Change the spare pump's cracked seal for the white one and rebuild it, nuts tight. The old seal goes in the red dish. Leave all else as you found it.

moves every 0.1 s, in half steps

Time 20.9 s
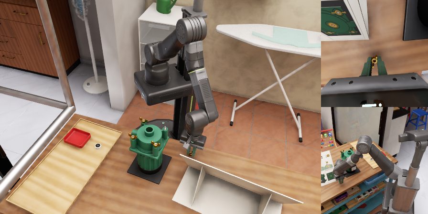C542 R541755446500600500408500538014e533620501

R497526502
R498510501
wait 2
R498500501500500500520
R498496501
R498476501
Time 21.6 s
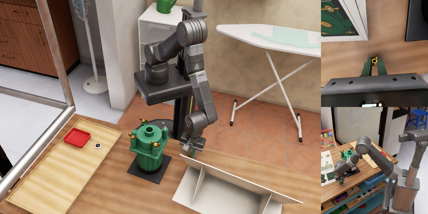C542 R541756446500600500408500538014e534622500

R498452501500500500493
R498428501500500500492
R498410501500500500466
R498398501
R498394501
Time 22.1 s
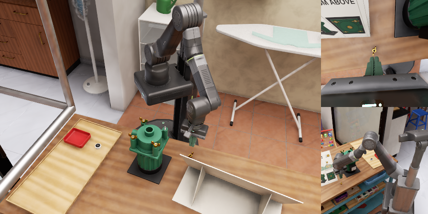C542 R541733446500600500408500538000e529611510

R498392501
R496392498
R485394494
R474396489
R460404480
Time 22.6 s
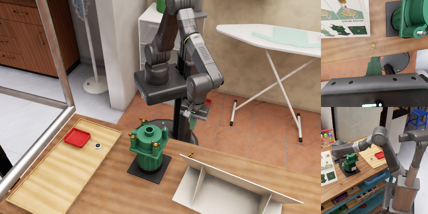C542 R537704444500600500408500538000e521600523

R443418471
R425440461
R413462455
R405482451
R404494449
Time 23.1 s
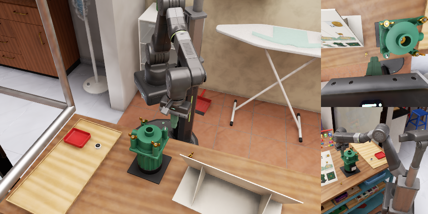C542 R515692432500600500408500538000e512600520

R409500453
R419504459
R441512472
R466518485
R486512495
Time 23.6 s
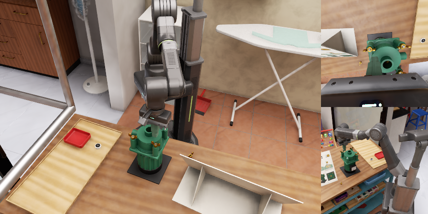C542 R499695423500600500408500538000e505605511

R497502500
hold
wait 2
R500514503
R497528500499500498500
R483522490
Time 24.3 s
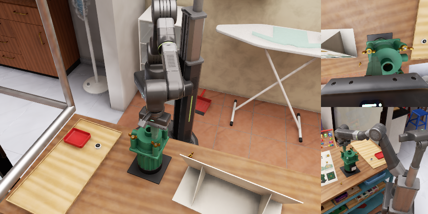C542 R498698423500600500408500538000e505606509

R467506480
R472498466
R487498457
R510500457
R530500467
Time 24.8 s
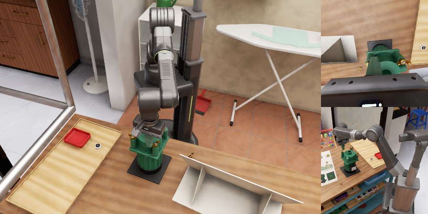C542 R494699413500600500408500538000e504612502

R544498485
R548498501
R541496524
R529496541
R509496548
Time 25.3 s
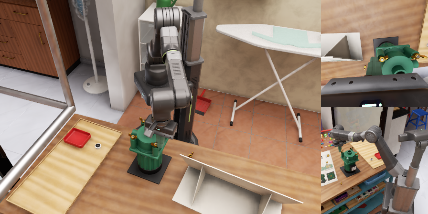C542 R505699415500600500408500538000e508611504

R489498548
R469498536
R456498521
R453498501
R457498480
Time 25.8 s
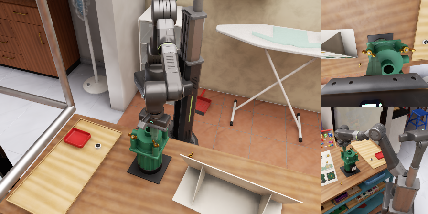C542 R497699422501600500408501538000e505606509

R472500463
R489500456
R510500457
R529500468
R542498486
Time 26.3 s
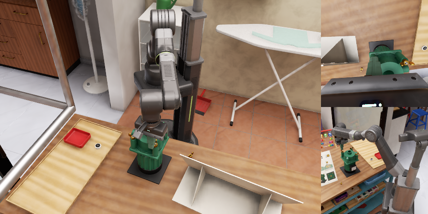C542 R496699412500600500408500538000e505614500

R550498503
R542496523
R529496541
R506498548
R489498548
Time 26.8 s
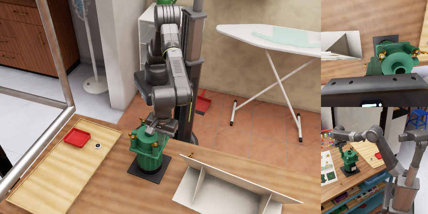C542 R505699418500600499408500538000e508609506

R468498537
R456498521
R452498499
R456498478
R471500462
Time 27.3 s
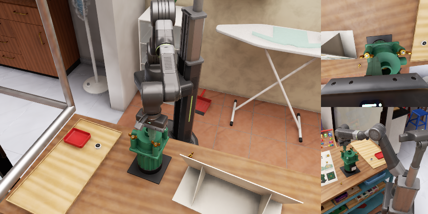C542 R495698421501600500408501538000e504608507

R491498454
R513498458
R532500469
R545498486
R548498504
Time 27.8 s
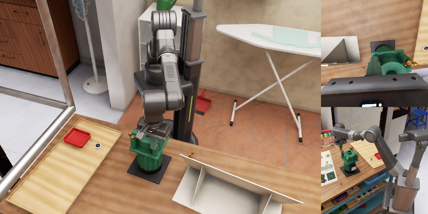C542 R499698411500600500408500538000e506614500

R540498527
R527498542
R507496550
R488496547
R467498535
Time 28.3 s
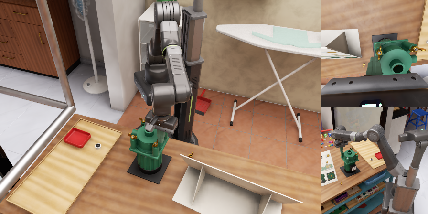C542 R504698420500600499408500538000e508607508

R454500519
R450498497
R460498477
R474500462
R493498455
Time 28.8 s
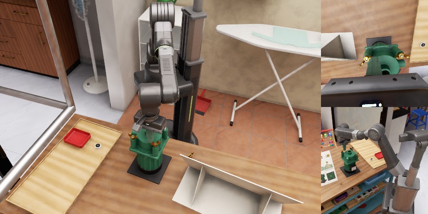C542 R494698418501600500408500538000e503609505

R514498459
R533500470
R543498487
R548498504
R540498527
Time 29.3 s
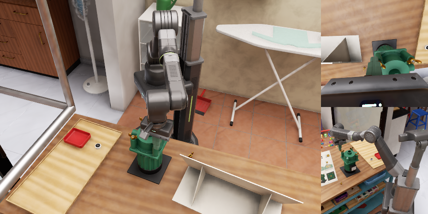C542 R502698411500600500408500538000e507613501

R525496544
R505496549
R486498548
R465498534
R453498518
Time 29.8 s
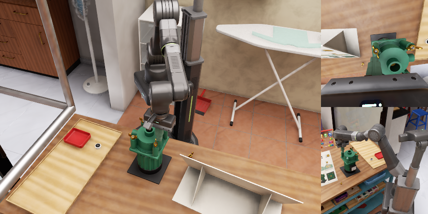C542 R502698422500600499408501538000e507606509

R452498496
R460498477
R474500462
R491498459
R499486476
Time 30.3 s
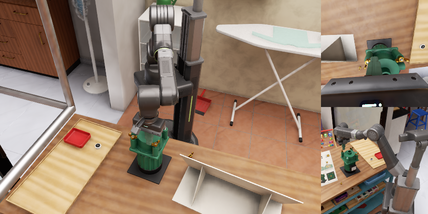C542 R494698415500600500408500538000e503611503

R502476499500500500534
R521480514
R539490518
R532498513
hold
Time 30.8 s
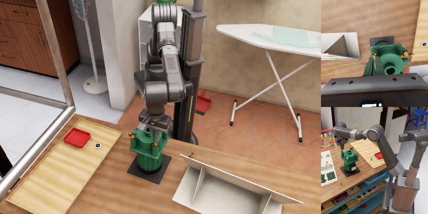C542 R499694417500600500408500538017e506609506

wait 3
R500498503
hold
hold
R500514503
R500528503
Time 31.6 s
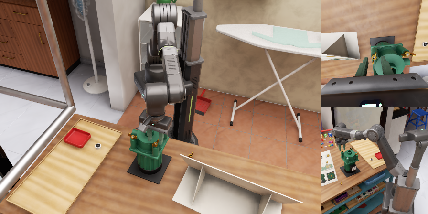C542 R499697417500600500408500538034e506609505

R500528503
R498520501
R500512503
hold
hold
R498498501500500500466
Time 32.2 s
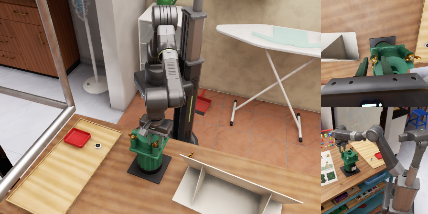C542 R499701417500600500408500538034e506610504

hold
R501498502
hold
R500498503
hold
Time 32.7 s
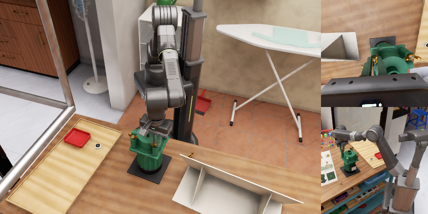C542 R499701417500600500408500538014e506610504

hold
hold
R498494501
R498490501
R500492503
R500496503
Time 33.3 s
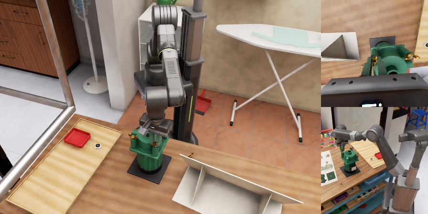C542 R499699417500600500408500538014e506610504

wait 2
R500486503
R504474505
R524462512
R551458521
R574470532
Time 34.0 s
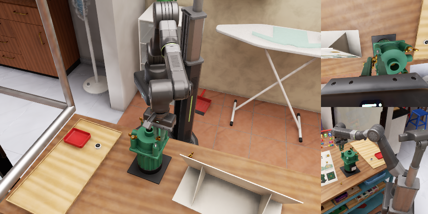C542 R505692419500600500408500538014e508607508

R589490538
R593498540
R593500540
R593500540
R593502540
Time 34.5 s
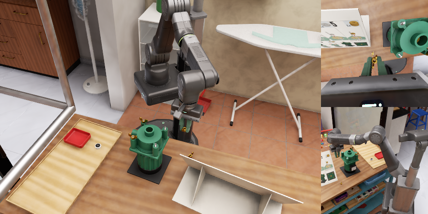C542 R531691429500600500408500538014e518603517

R590512540
R586530538
R574552532
R559570525
R542584519
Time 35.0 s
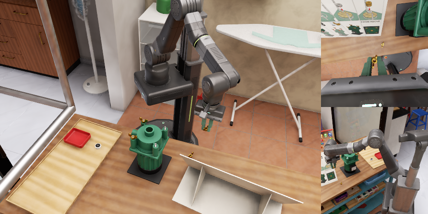C542 R553703439500600500408500538014e528604519

R525594514
R513598508
R505598504
R500598503
R498598501
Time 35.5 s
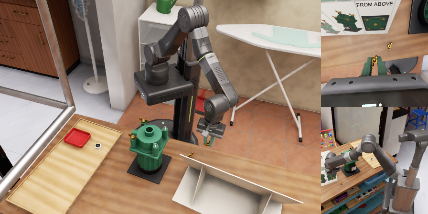C542 R557730440500600500408500538014e536614510

R498598501
R498594501
R498576501
R497558502
R497538502
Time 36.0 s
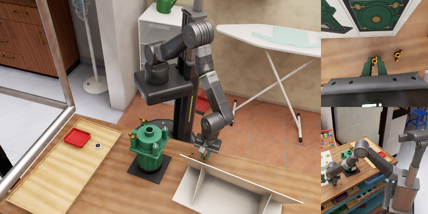C542 R557754440500600500408500538014e541626500

R498524501
R498510501
hold
R498500501
hold
R498500501500500500520
hold
R498496501
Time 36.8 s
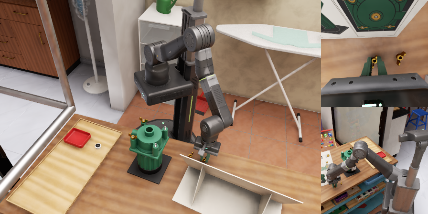C542 R557757440500600500408500538014e542628499

R498476501
R498452501500500500476
R498428501
R498412501
R498400501
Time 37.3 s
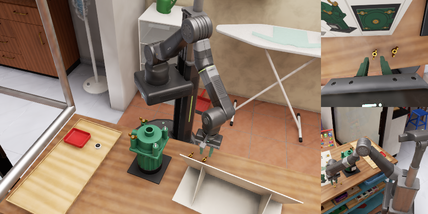C542 R557742440500600500408500538019e538619505

R498394501
R497394500
R494394499
R486394501
R474396499
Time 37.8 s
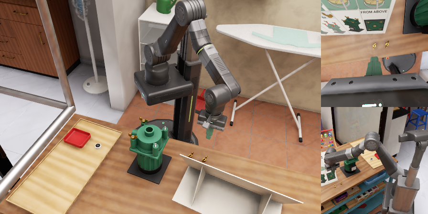C542 R556713440500600500408500538000e531607517

R456406498
R438418494
R420438493
R404458492
R396478491
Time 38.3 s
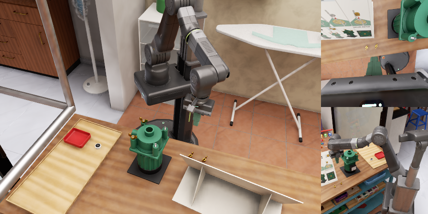C542 R537693438500600500408500538000e520599523

R394492492
R393498491
R393498491
R393500491
R392500494
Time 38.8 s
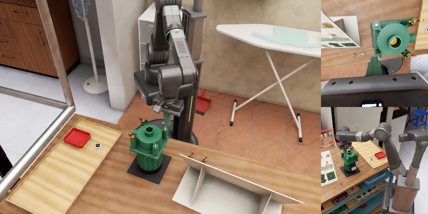C542 R508692436501600500408500538000e508598521

R392500494
R394498492
R400500490
R411504492
R438512497
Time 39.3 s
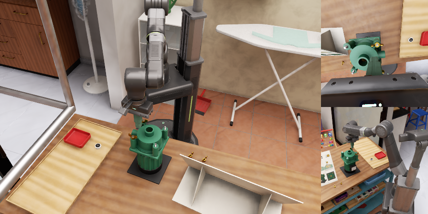C542 R480692433501600500408501538000e497600517

R464516499
R486510501
hold
R500498503498500501500
hold
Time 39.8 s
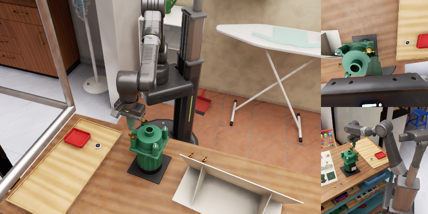C542 R475695432500600500408500538000e495601516

hold
hold
hold
R502498503
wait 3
R501516502
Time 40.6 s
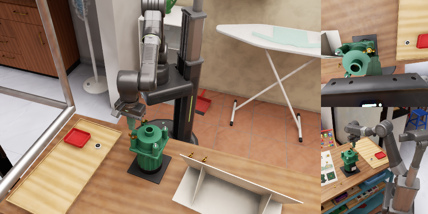C542 R475695432500600500408500538000e495601516

R498528501
R483520490
R469506478
R476500465
R492498456
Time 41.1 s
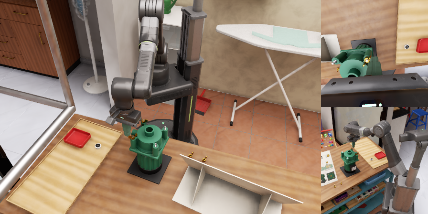C542 R471699426500600500408500538000e493605510

R513498458
R532500466
R545498486
R549498505
R540496527
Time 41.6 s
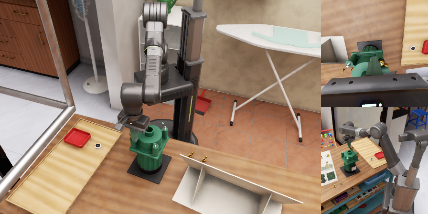C542 R480699422500600500408500538000e497608506

R526498541
R506498548
R486498548
R467496535
R456498521
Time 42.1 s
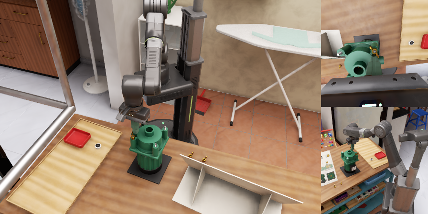C542 R478699432500600500407500538000e497602515

R453498498
R459498479
R475500464
R493498455
R513498458
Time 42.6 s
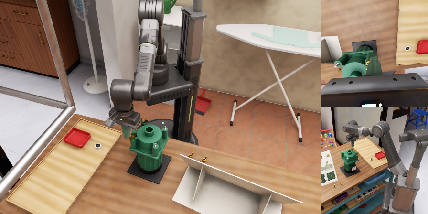C542 R471699424500600500408500538000e493607509

R533500467
R545498486
R549498505
R540496527
R525498544
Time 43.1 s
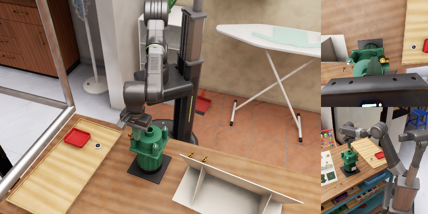C542 R482699424500600500408500538000e498607508

R506498548
R486498548
R467498535
R457498520
R453498498
